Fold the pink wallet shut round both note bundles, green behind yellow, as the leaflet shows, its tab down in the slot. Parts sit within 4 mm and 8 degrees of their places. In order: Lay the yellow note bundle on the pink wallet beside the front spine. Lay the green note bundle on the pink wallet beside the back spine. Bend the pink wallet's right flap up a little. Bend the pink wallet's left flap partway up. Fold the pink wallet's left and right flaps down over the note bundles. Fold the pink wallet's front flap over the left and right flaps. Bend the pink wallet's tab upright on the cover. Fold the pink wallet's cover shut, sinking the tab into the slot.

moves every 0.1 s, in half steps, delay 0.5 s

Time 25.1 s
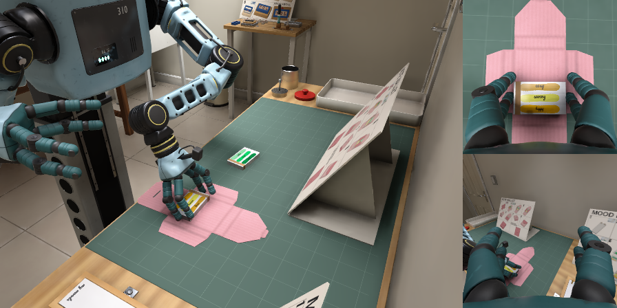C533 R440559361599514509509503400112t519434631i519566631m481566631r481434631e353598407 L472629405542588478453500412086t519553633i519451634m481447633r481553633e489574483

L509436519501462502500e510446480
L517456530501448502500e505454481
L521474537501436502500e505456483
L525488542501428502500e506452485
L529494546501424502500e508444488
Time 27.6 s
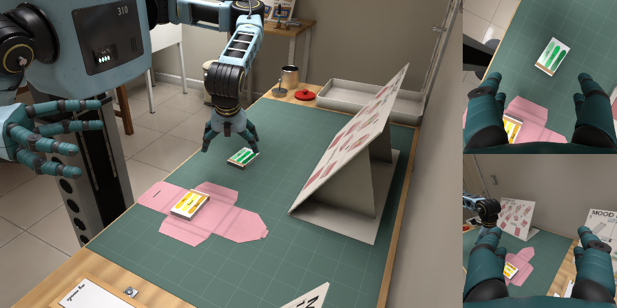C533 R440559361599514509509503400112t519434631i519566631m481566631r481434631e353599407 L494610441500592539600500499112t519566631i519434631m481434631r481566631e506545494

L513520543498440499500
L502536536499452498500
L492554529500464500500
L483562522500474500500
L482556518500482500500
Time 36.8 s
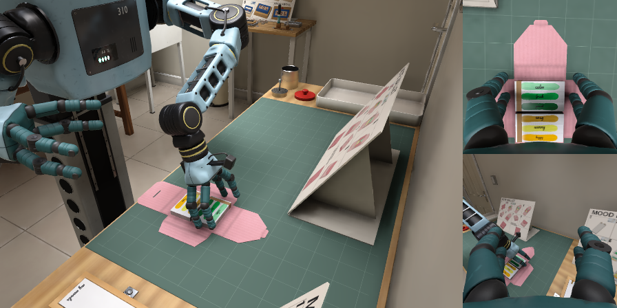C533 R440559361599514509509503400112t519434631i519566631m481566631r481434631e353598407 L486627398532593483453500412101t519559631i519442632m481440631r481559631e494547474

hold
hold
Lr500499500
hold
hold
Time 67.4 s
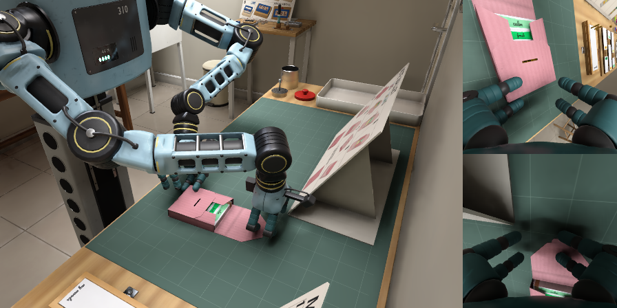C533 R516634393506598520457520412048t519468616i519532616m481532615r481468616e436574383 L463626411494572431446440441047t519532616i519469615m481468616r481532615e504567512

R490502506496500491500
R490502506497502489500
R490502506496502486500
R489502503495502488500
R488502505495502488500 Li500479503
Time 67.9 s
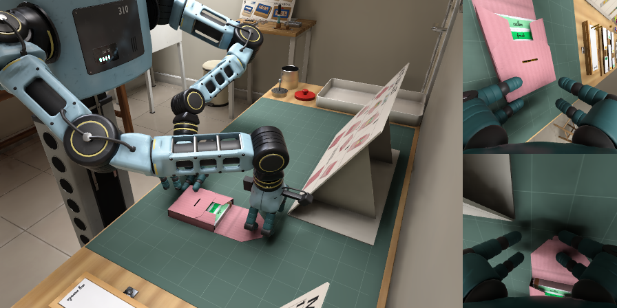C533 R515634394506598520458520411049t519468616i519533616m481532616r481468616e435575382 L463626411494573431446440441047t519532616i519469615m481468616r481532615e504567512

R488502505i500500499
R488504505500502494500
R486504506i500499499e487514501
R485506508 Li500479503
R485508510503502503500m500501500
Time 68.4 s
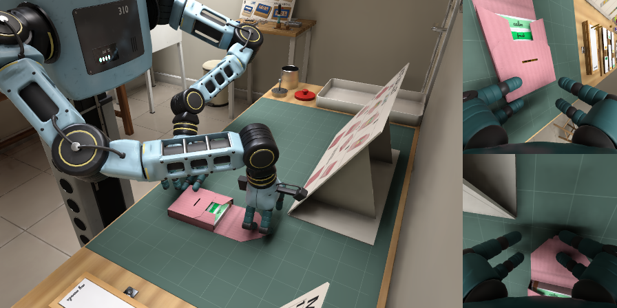C533 R514633394514598516461520410049t519468616i519533616m481532616r481468616e430578379 L463626411494573431446440441047t519532616i519469615m481468616r481532615e504567512

R487510509504502507500i500502501m500499499 Li500479503
R490510507506502510500i500503502
R492508506507500512500m500499499
R495502505507500510500i500504503
R498494501507500506500
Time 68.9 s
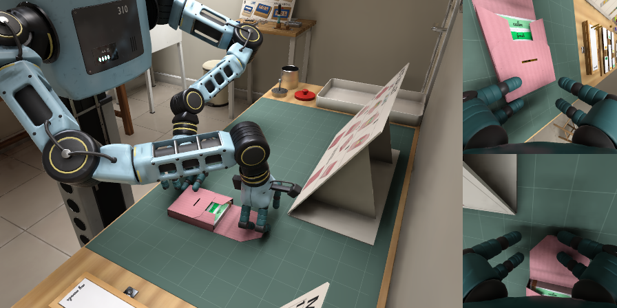C533 R512632394518597514461520410046t519468616i519530614m481534617r481468616e427580377 L463626411494573432446440441048t519532616i519468615m481468616r481532615e504567512

R500486492509500498500i500503502
R505480483514500494500
R508478471522500489500 Li500478503
R513480462529500485500i500499499
R515484454534498483500i500498499
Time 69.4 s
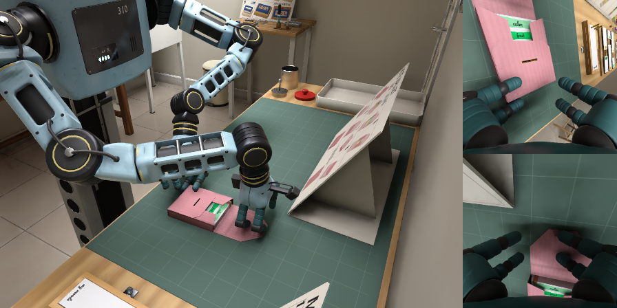C533 R510633396512598517459521411048t519468616i519532616m481532615r481468616e428580378 L463626411494573431446440441047t519532616i519468615m481468616r481532615e504567512

R516488450536498481500
R514494456536498483500i500499499
R512502464529500485500
R509512476522500489500
R504518485
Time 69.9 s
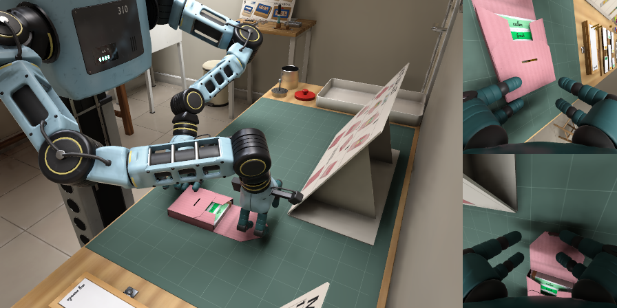C533 R512629391518594530461535415050t519468616i519534617m481532615r481468616e426579376 L463626411494573431446440441048t519532616i519468615m481468616r481532615e504567512

R502518492505500497500
R501512496
hold
hold
R499502502
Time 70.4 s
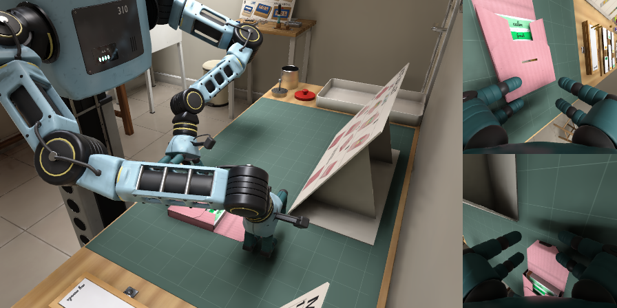C533 R515629384526583550467556424048t519468616i519532616m481532615r481468616e426578374 L463626411494573431446440441048t519532616i519468615m481468616r481532615e504567512

hold
Li500477504
Rm500502501
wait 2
R496502505500502500500
R495502509m500503502
R492502512
R495502511 Li500478503
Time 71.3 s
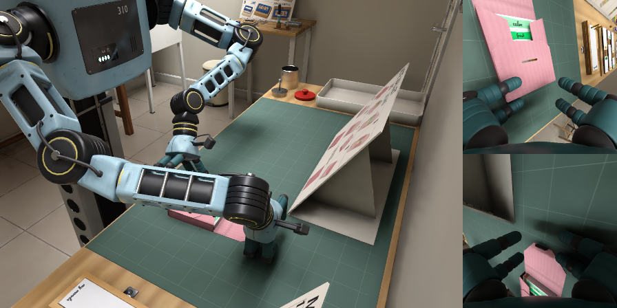C533 R515631383527582551467557425048t519468616i519532616m481531615r481468616e427578375 L463626411494573431446440441048t519532616i519468616m481468616r481532615e504567512

R497500510
R498496506m500504502
R498494506
R498492506
R497488503502502501500
R495482503m500501500
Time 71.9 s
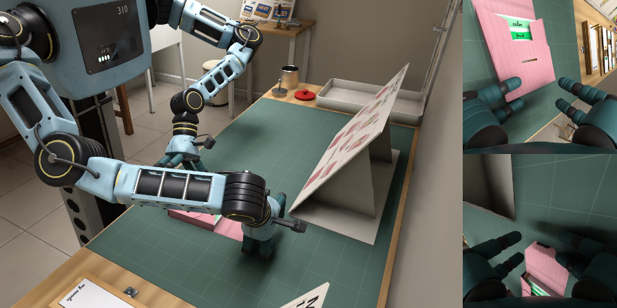C533 R514631385527582550466557425048t519468616i519532616m481531615r481468616e425579375 L463626411494573431446440441048t519532616i519468616m481468616r481532615e504567512

R493476504m500500499
R490470506m500499499
R487464509m500499499
R482460512m500499499
R480458513m500499499e480508490
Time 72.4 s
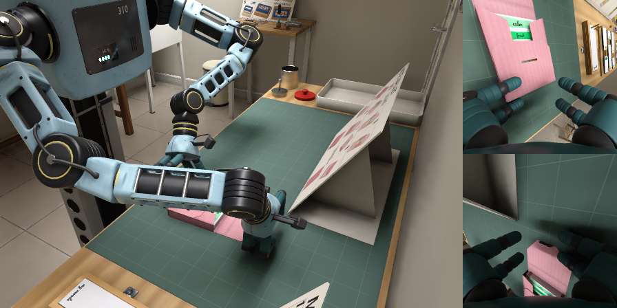C533 R514629385527582550466557425048t519468616i519532616m481535617r481468616e425579374 L463626411494573431446440441048t519532616i519468616m481468616r481532615e504567512

R475458516
R472460517503500505500
R470462519506500510500
R465466519507500512500
R463468521508500515500m500500499
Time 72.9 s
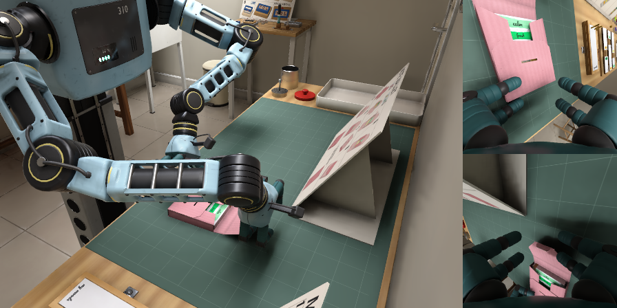C533 R512622386528582550467557425048t519468616i519532616m481533616r481468616e422579372 L463626411494573432446440441048t519532616i519468616m481468616r481532615e504567512

R459474522508500515500
R459480522508500515500
R456488523508500517500 L502508501
R454494522508500517500 L499506502i500479503
R456502523510500517500m500501500 L498506501
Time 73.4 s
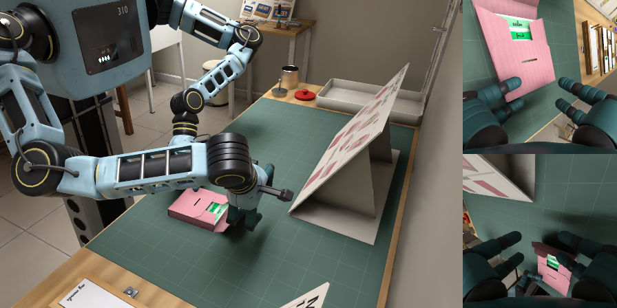C533 R506614389524582552464557426048t519468616i519532616m481532616r481468616e418580370 L463626411494573432446440441048t519532616i519468616m481468616r481532615e504567512

R461508522508500517500 L497506503
R469518522507500512500 L495508503
R477528523m500502501 L495508505
R484534520501500498500e482522512 L495508505
R485534517496500493500 L492508506i500481502
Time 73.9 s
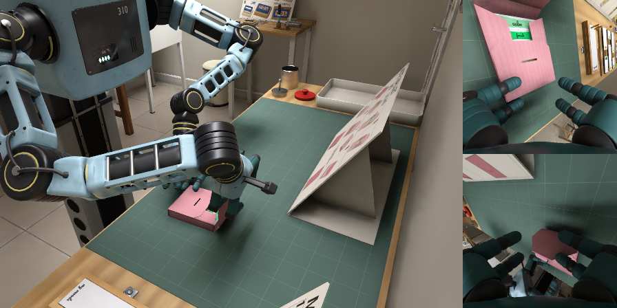C533 R497611394515581556457557430048t519468616i519532616m481531615r481468616e414581368 L463626411494573432446440441048t519532616i519467616m481468616r481532615e504567512

R487530515494500486500 L495508505
R488526513490500483500
R486522513491500481500
R485516510489500478500 Li500482502
R480512511489500478500
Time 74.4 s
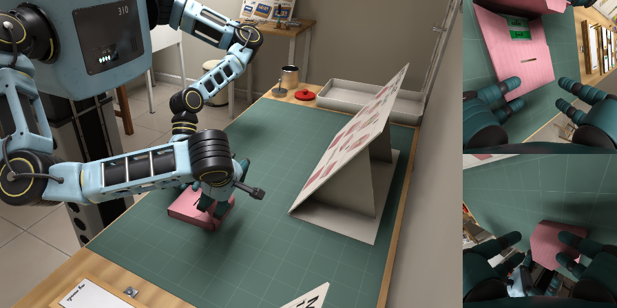C533 R492616398510580559454556431048t519468616i519532616m481532615r481468616e411583368 L463626411494573431445440441049t519532616i519467616m481468616r481532615e504567512

R476508510489500478500
R475508514493500481500m500502501
R476506512494500486500 Li500483502
R483506510496500491500
Li500483501
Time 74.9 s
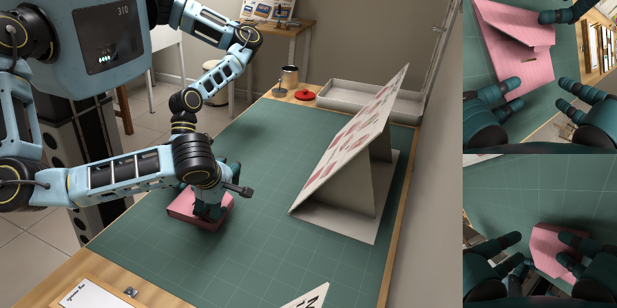C533 R489621400521582553461557428048t519468616i519532616m481532615r481468616e403587369 L462626412494573431446440441049t519532616i519467616m481468616r481532615e504567513

Rm500501500
Li500484501
hold
hold
hold
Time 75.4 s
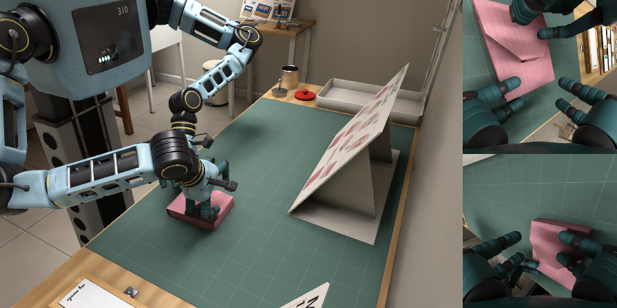C533 R485622402530582549468557424048t519468616i519532616m481533616r481468616e393589368 L462626412494573431446440441049t519532616i519467616m481468616r481532615e504567513

hold
Rm500500499
R499498502
hold
Rm500501500
Li500484502
R499500502
Rm500502501
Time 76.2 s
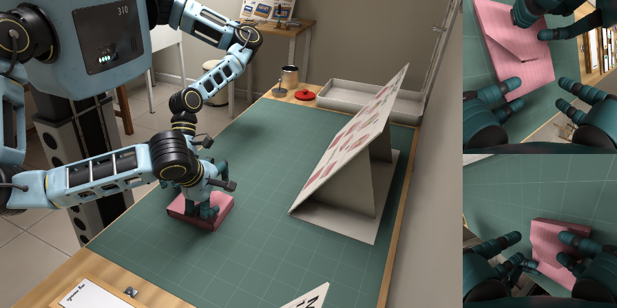C533 R485622402530582549468557425048t519468616i519532616m481532616r481468616e393589368 L462626412494573431446440441048t519532616i519467616m481468616r481532615e504567513

hold
hold
hold
hold
R498502501499500498500 Li500484501
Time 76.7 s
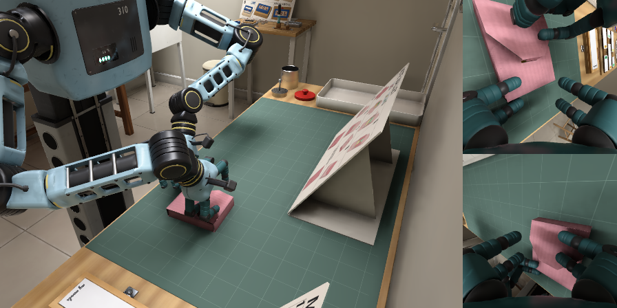C533 R485622402530582549468557425048t519468616i519532616m481531615r481468616e393589368 L462626412494573431446440441048t519532616i519468616m481468616r481532615e504567513

R497504503
R495506503
R498506501 L498506501i500484502
R498506501
hold
hold
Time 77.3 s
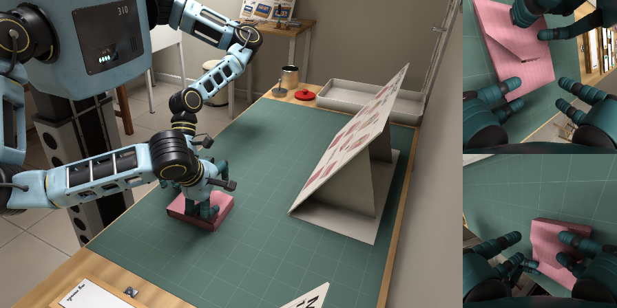C533 R485622402531582549468557425048t519468616i519532616m481532616r481468616e393589368 L462626412494573431446440441048t519532616i519468616m481468616r481532615e504567513

hold
hold
R499502502 L502506501
L504506499
R500504500
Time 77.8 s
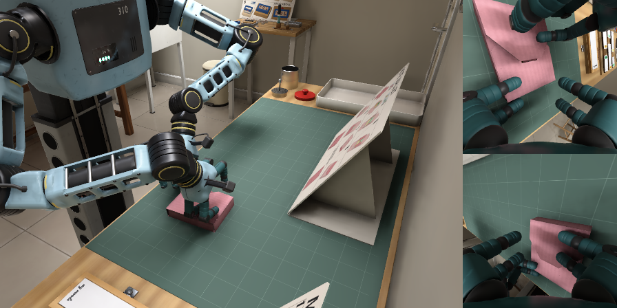C533 R484623403531582549468557424048t519468616i519532616m481532616r481468616e392589368 L462626412494573431446440441048t519532616i519468616m481468616r481532615e504567513

R500504500
R500506500
R500506500
Rm500501500
hold
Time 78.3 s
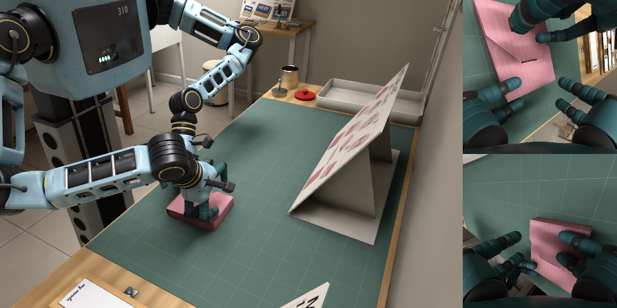C533 R484624403531582549468557424048t519468616i519532616m481532616r481468616e392589368 L462626412494573432446440441048t519532616i519468616m481468616r481532615e504567513

Rm500502501
R501502502
hold
Rm500503502
R499496502 L500502500
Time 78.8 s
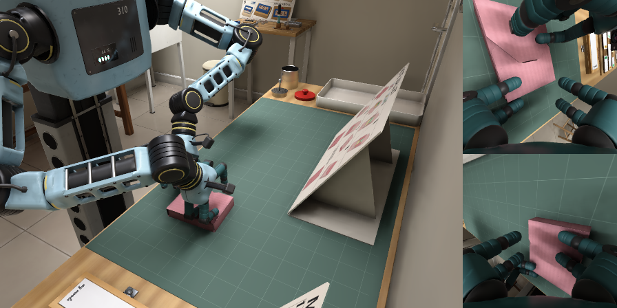C533 R484624402531582548468557424048t519468616i519532616m481531615r481468616e392589368 L462626412494573432446440441048t519532616i519468616m481468616r481532615e504567513

R499488502501500498500 L500492500
R499474502m500503502 L498478501
R499458502m500502501 L497460503i500485501
R499456502m500500499 L497456503i500488499
R499468502m500499499 Li500501497
Li500504497
L498496501i500504497
Li500502498
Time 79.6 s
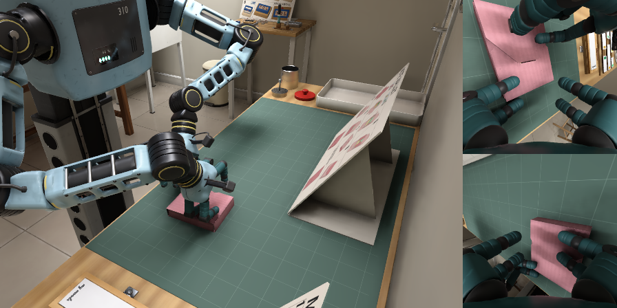C533 R484622402531582549469557424048t519468616i519532616m481533617r481468616e392589368 L462624412493573432446440441053t519532616i519463619m481468616r481532615e504567513

Li500501499
hold
hold
L499498502
hold
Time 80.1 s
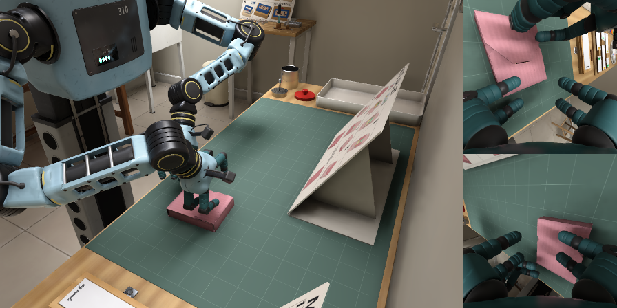C533 R485617402532581549469557424048t519468616i519532616m481533616r481468616e393588367 L462620412493572431447439441048t519532616i519467616m481468616r481532615e505564513

hold
R492494492t500490511i500512514m500512514r500488514 L508494508503500503500t500510510i500488514m500488514r500513514
R485488479499500502500t500485515i500516515m500516515r500484515 L520486516507498506500t500515515i500484515m500484515r500517515
R475478458501500504500 L541474530511498511500r500515513
R464468438502500507500t500492506i500508505r500492505e475480478 L559466542516498517500t500507506e523426544
R454460420504500507500i500503502r500497502 L577456553519498522500t500503502
R448456411504500507500 L585450559522496525500i500499501
R448456411504498507500 L585448559522496525500
R452458418502498507500 L578450553520496524500
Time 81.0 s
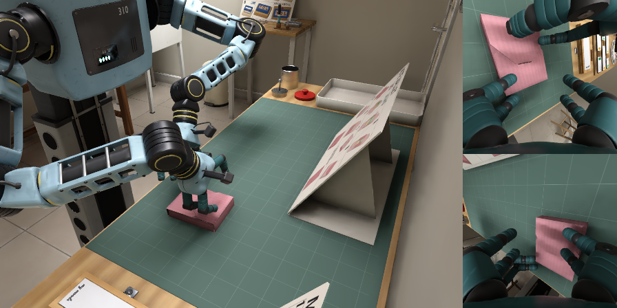C533 R483616400531582549468557424072t519456628i519544628m481544628r481456628e392587366 L464618413492574433448439440072t519544628i519456628m481456628r481544628e506563514

R462466435502500507500 L563458543515498521500
R474476453 L545470531510500515500
R484486475 L524482519
hold
L501498502502500501500
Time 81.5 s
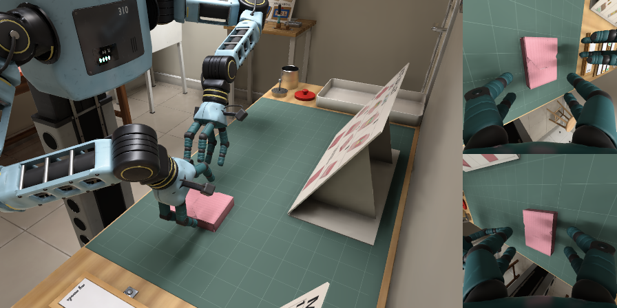C533 R474608384527582551466558426082t519451631i519549631m481549631r481451631e385581360 L480609424482580443459441430081t519549631i519451631m481452631r481549631e510547526

R498500501 L499500502
hold
hold
hold
hold
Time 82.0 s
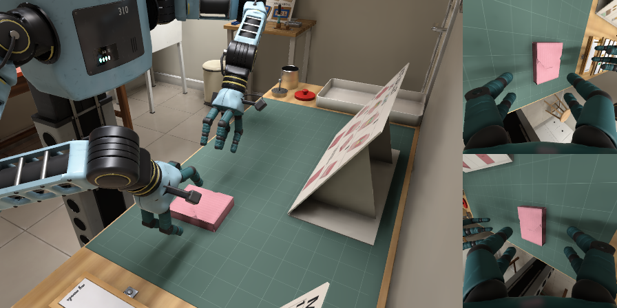C533 R469604376526582551464557426082t519451631i519549631m481549631r481451631e381576357 L487605429475582448464442427081t519549631i519451631m481452631r481549631e509543532

hold
hold
hold
hold
hold
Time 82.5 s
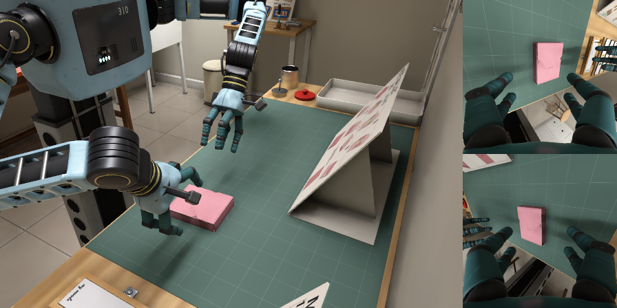C533 R469605376525582551464557426082t519451631i519549631m481549631r481451631e381576357 L487605429475582448464443426081t519549631i519451631m481452631r481549631e509543532

hold
hold
hold
hold
hold
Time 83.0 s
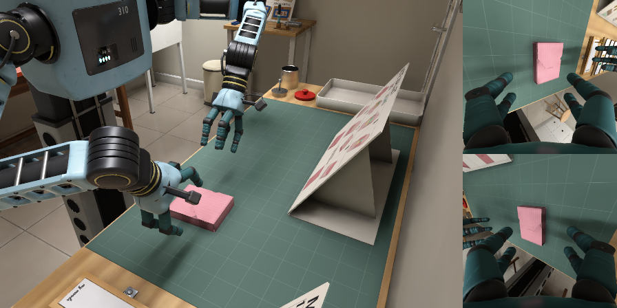C533 R469605376525582551464557426082t519451631i519549631m481549631r481451631e381576357 L487605429475582448464443426081t519549631i519451631m481452631r481549631e509543532

done
